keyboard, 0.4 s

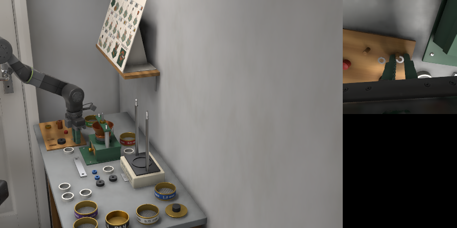R -406 969 1813, 0 100 0, 60 0 -80, 15. Base. Camera 989, 1 42 91, 100 -2 0

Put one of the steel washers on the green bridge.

> r15 s1 x4
